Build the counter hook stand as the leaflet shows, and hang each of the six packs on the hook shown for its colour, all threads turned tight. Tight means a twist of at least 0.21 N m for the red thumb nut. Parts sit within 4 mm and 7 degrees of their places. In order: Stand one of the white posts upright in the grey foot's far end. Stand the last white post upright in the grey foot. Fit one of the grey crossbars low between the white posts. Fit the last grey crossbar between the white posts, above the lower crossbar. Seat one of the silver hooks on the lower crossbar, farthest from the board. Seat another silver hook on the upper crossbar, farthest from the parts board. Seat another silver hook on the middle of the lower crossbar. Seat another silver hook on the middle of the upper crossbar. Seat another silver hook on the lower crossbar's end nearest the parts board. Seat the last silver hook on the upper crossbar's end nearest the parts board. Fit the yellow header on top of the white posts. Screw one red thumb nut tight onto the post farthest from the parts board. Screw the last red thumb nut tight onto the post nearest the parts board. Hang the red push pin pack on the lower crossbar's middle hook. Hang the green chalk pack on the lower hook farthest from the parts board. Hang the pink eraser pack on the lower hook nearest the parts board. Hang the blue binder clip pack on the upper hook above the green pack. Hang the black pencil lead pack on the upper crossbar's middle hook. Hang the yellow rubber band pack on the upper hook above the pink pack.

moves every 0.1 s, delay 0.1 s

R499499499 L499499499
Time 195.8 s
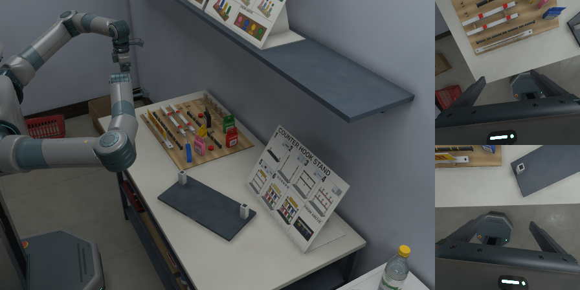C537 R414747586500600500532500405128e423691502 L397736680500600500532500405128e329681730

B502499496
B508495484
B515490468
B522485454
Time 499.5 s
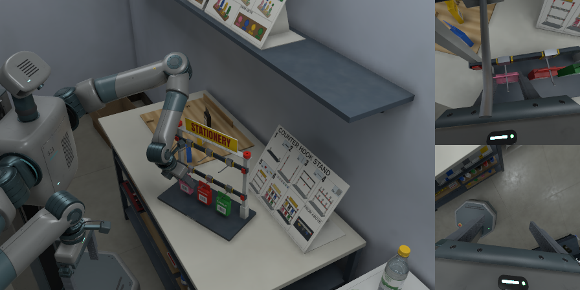C537 R410747432500600500488500401128e352704375 L468788577531587539579500438055e461682619

hold
hold
L499500501
L498500500
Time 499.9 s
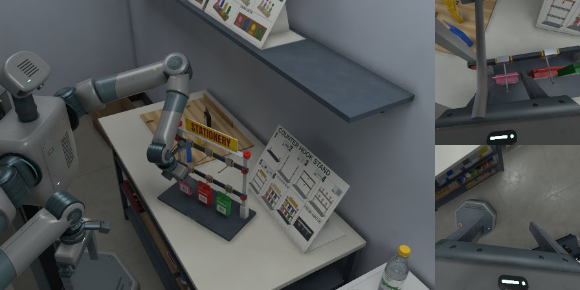C537 R410747432500600500488500401128e352704375 L469789576531587539579500438074e461682619

L493499494
L487497486e502498480
L479488476e501490469
L472476469e499483464
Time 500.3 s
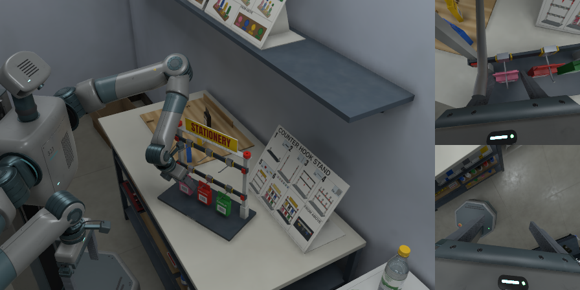C537 R410747432500600500488500401128e352704375 L467789574531587539579500438074e461682617

L469461468
L467449472
L468441480
L467438488
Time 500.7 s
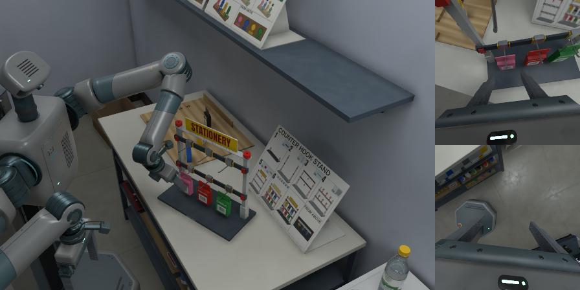C537 R410747431500600500488500401128e352703375 L458778564531587539579499438074e460674606

L467437499500500501500e478453502
L467438510501501503500e476454516
L468444525501503509500e477463538
L470452538501506515500e479477559
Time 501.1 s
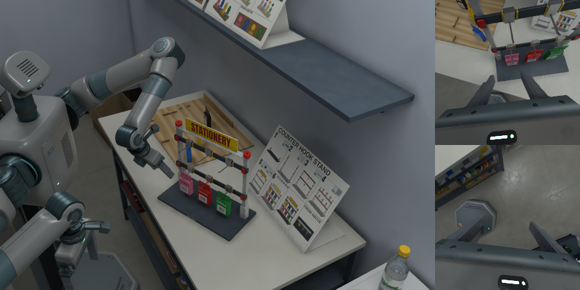C537 R410747432500600500488500401128e352703375 L447758562531587539578500438074e453659606

L475463552501508520500e481493578
L480474561501510522500e480507588
L487485568500511521500e478520594
L493494571499512519500e474530595
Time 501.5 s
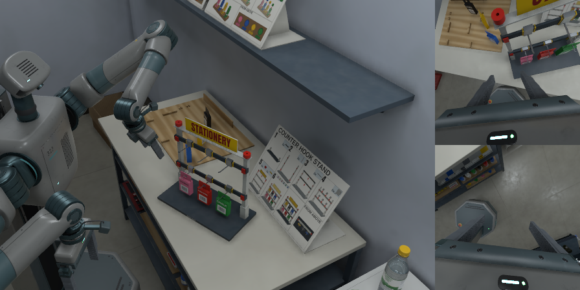C537 R410747432500600500488500401128e352704375 L438743579515592537570516430074e444655636

L499502572497513515500e468537594
L505509571496514511500e462543591
L511514570495515506500e455548587
L517518567495516502500e450552582
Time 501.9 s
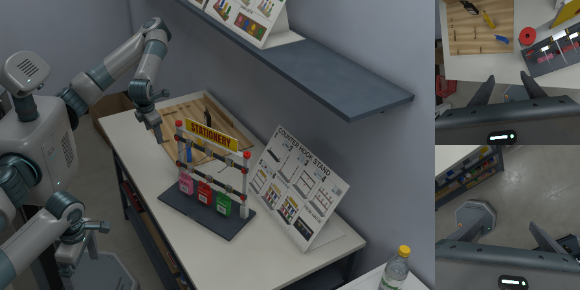C537 R410747432500600500488500401128e351704375 L438743599506594533557524421074e436664660

L524522565494517497500e443555575
L529525562493517492503e436557568
L534528556493517488500
L539530550494517485500
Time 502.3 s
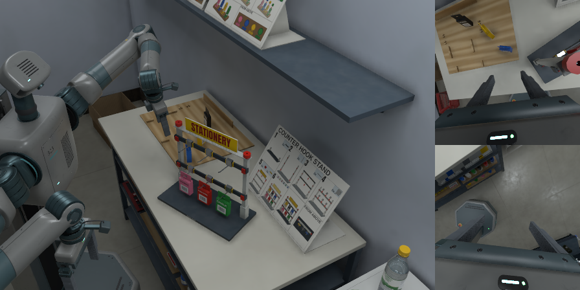C537 R410747432500600500488500401128e351704375 L445750620511597523541517410077e417682686

L542533540494517483500
L543537531495516482500
L538542521496513484500
L531545512498509487500
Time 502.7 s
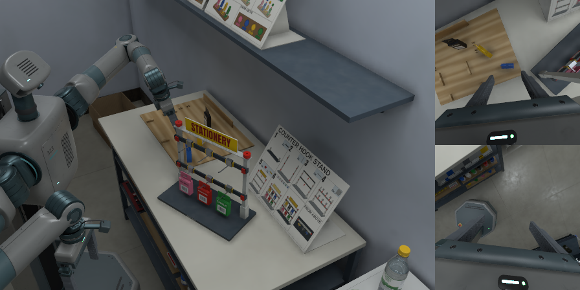C537 R410747432500600500488500401128e351703375 L460763634533594510523503403077e395702702

L520541506499505492500
L511532502
L504520500
hold
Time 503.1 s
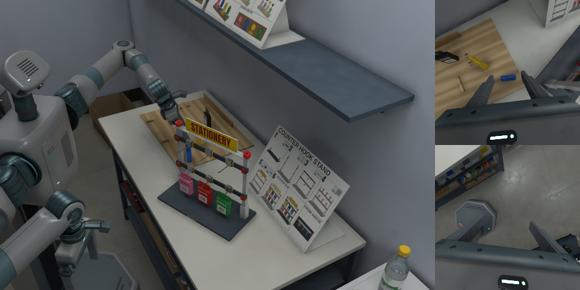C537 R410747432500600500488500401128e352703375 L467774637541591507517500401077e393705703

hold
hold
hold
L499500501
hold
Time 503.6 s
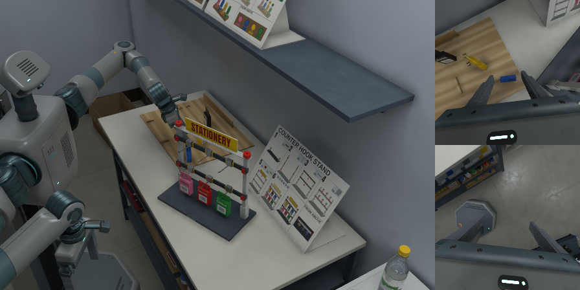C537 R410747432500600500488500401128e352703375 L467777636542591507517500401077e393706703

hold
L499506501
L500514501
L500522501
L499527500
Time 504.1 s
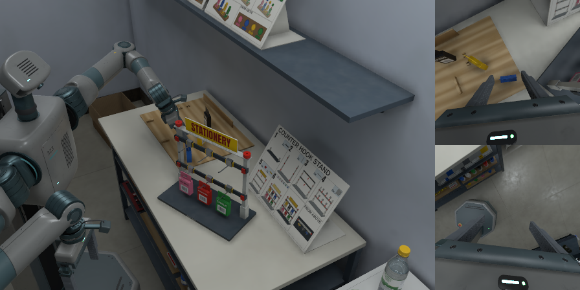C537 R410747432500600500488500401128e352703375 L467779637542591507517500401077e393707703

L499530500e506503497
L499530500e508503497
L499528500
L499523500
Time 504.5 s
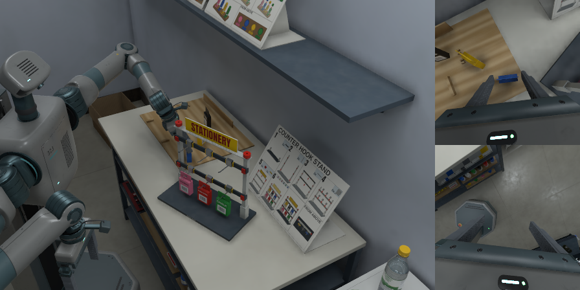C537 R410747432500600500488500401128e352704375 L467789637541591507517500401077e395708702

L499515500
hold
hold
L499500500500500500497
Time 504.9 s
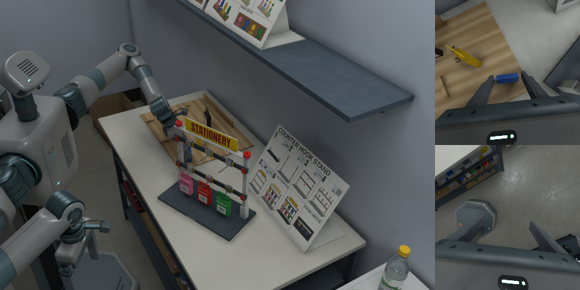C537 R410747432500600500488500401128e352704375 L467795637542591507517500401077e396709701

hold
L499499500500500500497
hold
L499499500500500500497
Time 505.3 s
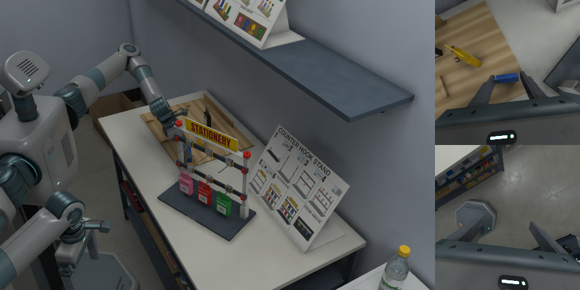C537 R410747432500600500488500401128e352704375 L467795637541591507517500401071e396709701

hold
L499499500500500500497
hold
L499499500500500500497
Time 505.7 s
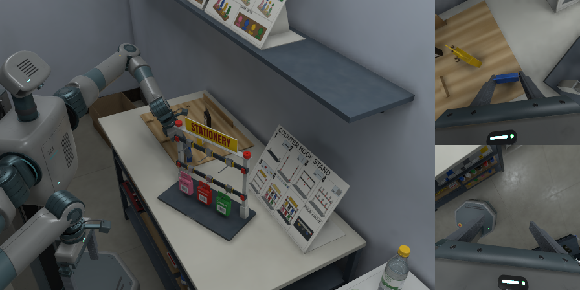C537 R410747432500600500488500401128e352704375 L467795637541591507517500401065e396709701

hold
L499499500500500500497
hold
L500500500500500499497
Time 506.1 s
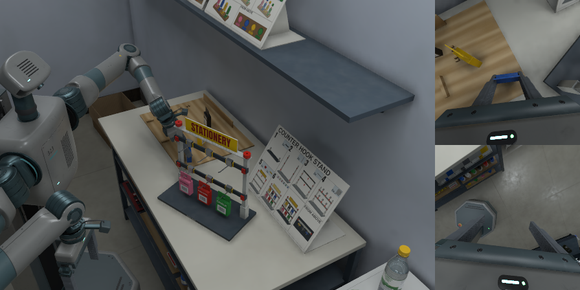C537 R410747432500600500488500401128e352704375 L467795637541591507517500401059e396709701

hold
L499500501500500500497
L499499501
L499497501
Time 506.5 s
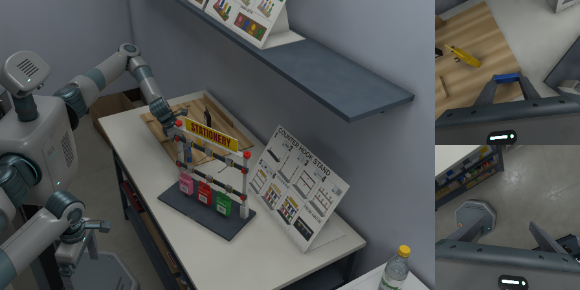C537 R410747432500600500488500401128e352704375 L467795637542591507517500401056e396709701

L499490500
L499480500
L498464500501499501500
L496450500502497502500
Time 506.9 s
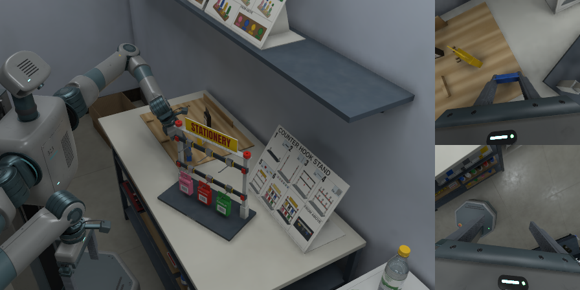C537 R410747432500600500488500401128e352704375 L467791637541591507517500401055e395708702

L492439499504494505500
L487434498506491508500e521473490
L482433496508488509500e530465485
L478433494509487510500e534460481
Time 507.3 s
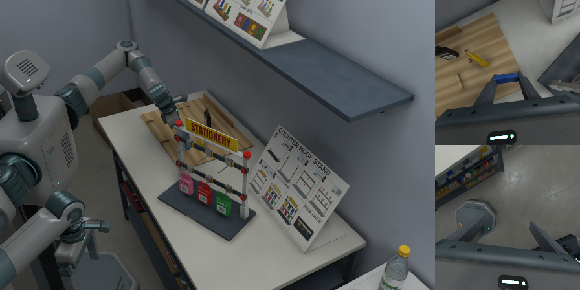C537 R410747432500600500488500401128e352703375 L465772637535593513524505403055e399701700

L474434489509487509500e536457476
L471437484509487508500e536454473
L468442476508487507500
L466449468508488506500
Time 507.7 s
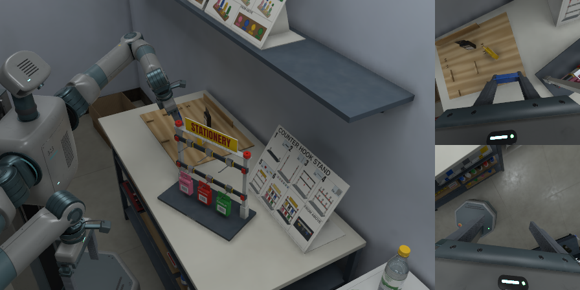C537 R410747432500600500488500401128e352704375 L458754633525594525535515408055e407691695

L467460457507488504500e543441450
L470473447507488503500e546435438
L475489440505488502500e549442428
L481503437504489501500e550455422
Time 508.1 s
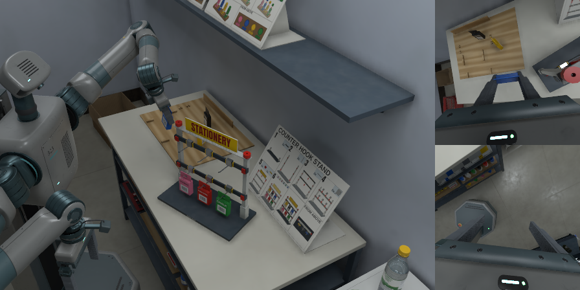C537 R410747432500600500488500401128e352703375 L448739621517592535546524415055e421672680

L489515436502489499500e550471420
L496523436501489498500e549484419
L502528436500490496500e546494420
L506531437499490495500e542503423
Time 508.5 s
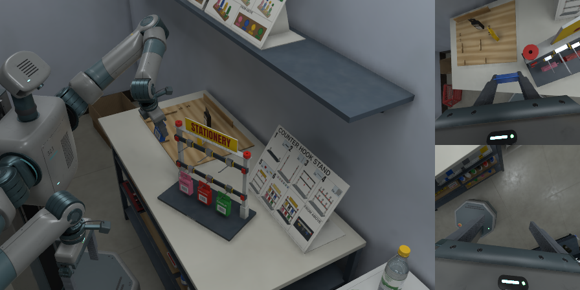C537 R410747432500600500488500401128e352704375 L444742600512590541557527422055e437660654

L510533438497491493500e536510428
L514534439496491492500e531514432
L518535440495492491500e527517436
L521534440494492491500e523519440
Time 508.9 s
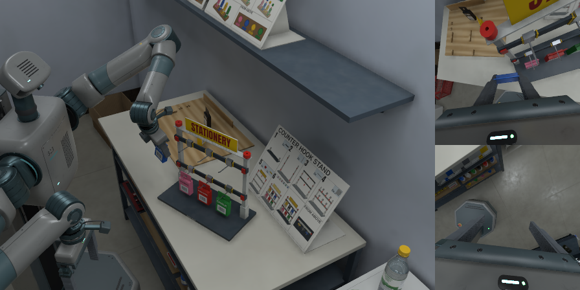C537 R410747431500600500488500401128e352704375 L447752579514590542567523429055e450661630

L525533440493492490500
L528531441493492489500
L531528441492493489500
L534524442493494490500
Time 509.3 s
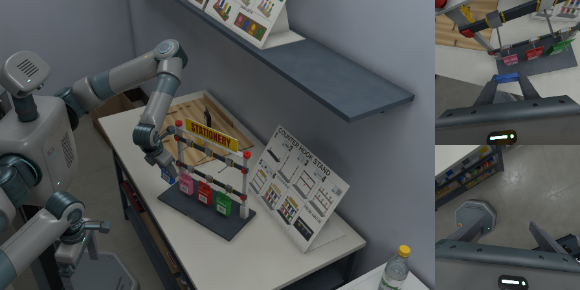C537 R410747432500600500488500401128e352703375 L455763560520590538575511435055e457667610

L539518443494496493500
L543512445e505519456
L547502450e502513461
L551491457
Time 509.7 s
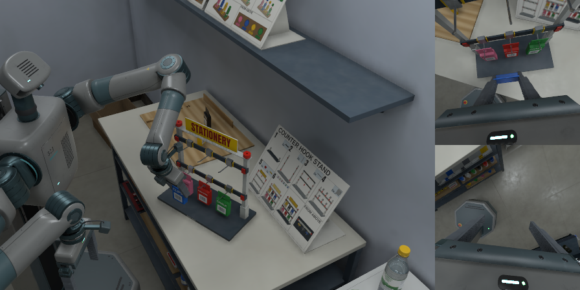C537 R410747432500600500488500401128e352703375 L467769541525591534579502439055e460674595

L554478471
L554469487
L550467504
L544471518
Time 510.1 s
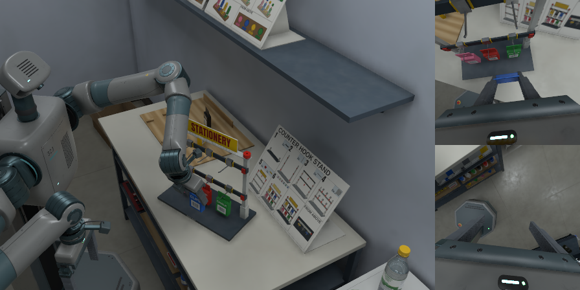C537 R410747431500600500488500401128e352703375 L486763530525591534579501439055e459674588

L534480523
L523488521
L513494514
hold
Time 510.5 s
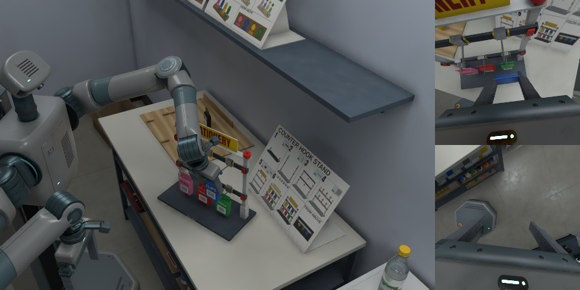C537 R410747432500600500488500401128e352703375 L497757535525591533579501439055e459673593

L502498503500500499500
hold
hold
hold
hold
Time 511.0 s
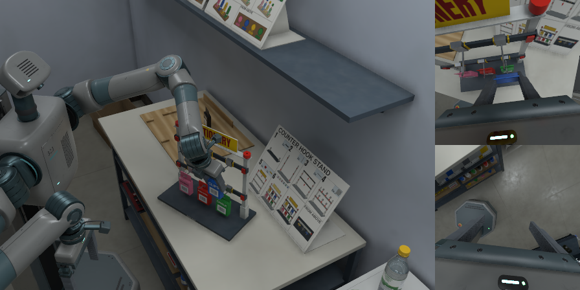C537 R410747432500600500488500401128e351703375 L499756537526591533579500439055e459673594

hold
L499499502
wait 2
L499496503
L500493505500500499500
L501491506
L502490507
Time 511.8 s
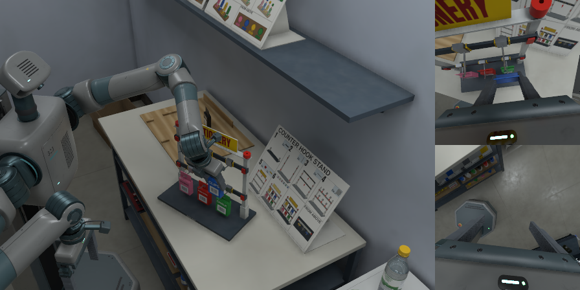C537 R410747432500600500488500401128e352703375 L499755538526591533579499439055e459672595

L504493509
L506495511501500500500
L508499513
L509501514
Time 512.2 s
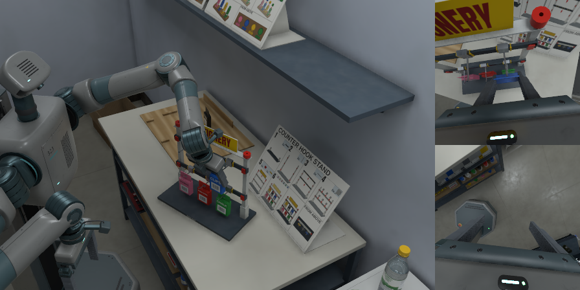C537 R410747432500600500488500401128e352703375 L500753540527590534579500439055e459671597

L510503515
L510503515
L508502513
L506500511
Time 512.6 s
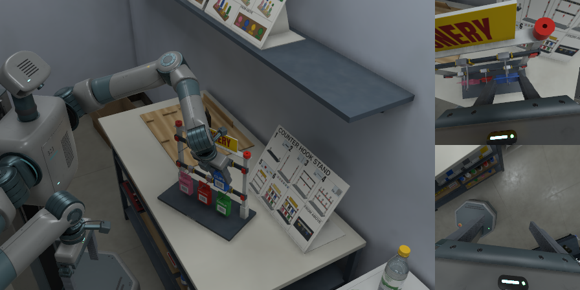C537 R410747432500600500488500401128e352703375 L504754545527590534579500439055e459672601

L504500508
L503500505
hold
hold
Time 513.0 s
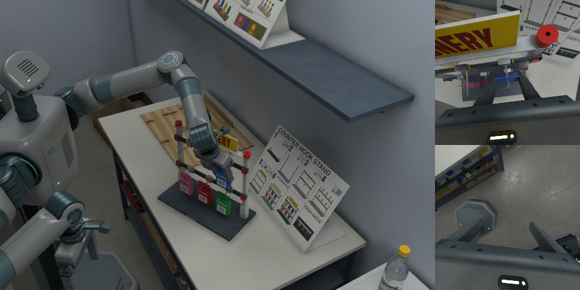C537 R410747432500600500488500401128e351703375 L506755547527590534579500439055e459673602

hold
hold
L499500501
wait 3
L499501502
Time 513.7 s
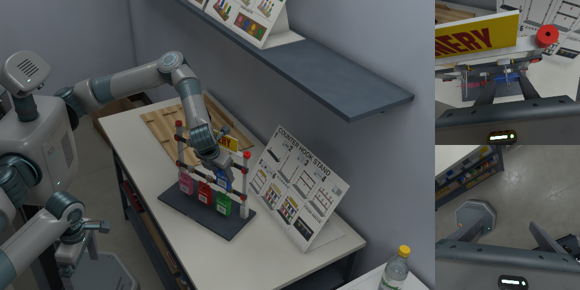C537 R410747432500600500488500401128e351703375 L506755547527590534579500439055e460673602

L499502502
L500502502
L500501502499500500519
hold
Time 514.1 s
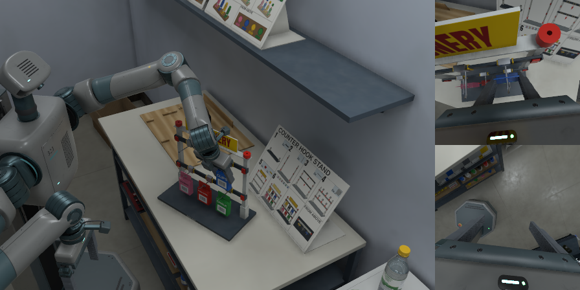C537 R410747432500600500488500401128e351703375 L506756547527590534579500439074e460674602

L499500501
hold
L498500500
L493499494
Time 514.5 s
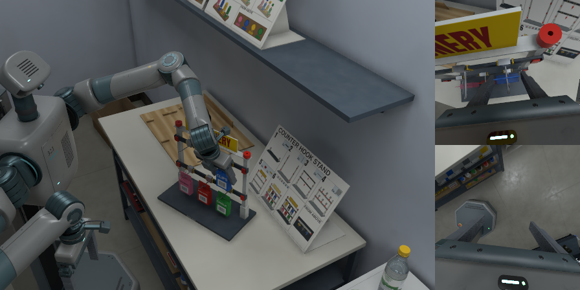C537 R410747432500600500488500401128e352703375 L506756547527590533579500439074e460674603

L486498487e498495485
L474493478500501499500e496491480
L463486474
L453476481500503499500
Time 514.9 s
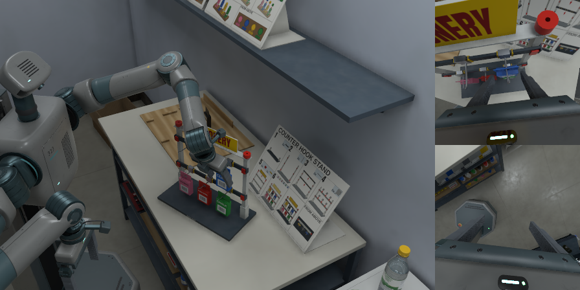C537 R410747432500600500488500401128e352704375 L499755541527590533579499438074e459671598

L449466493500504500500
L448459509500505500500
L450455520500505500500
L453455529501505500500
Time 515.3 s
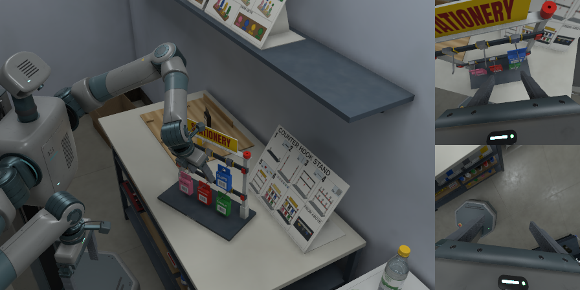C537 R410747431500600500488500401128e352704375 L485745540530590532576498435074e455664599

L456456535501505500500e479466537
L458459541501505500500
L461461546501505499500
L464464551500505499500
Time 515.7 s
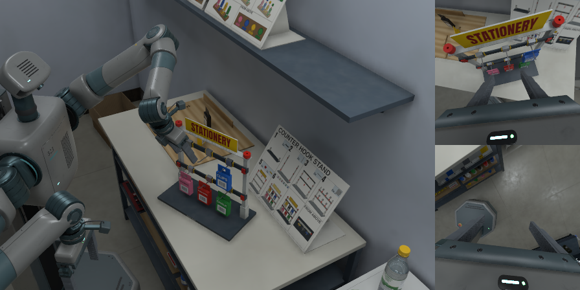C537 R410747432500600500488500401128e352703375 L471730551533589531571498430074e449652611

L467468556501505500500
L471473561501505500500e472489563
L474478564501505500500e470495566
L479483567501505500500e468503570
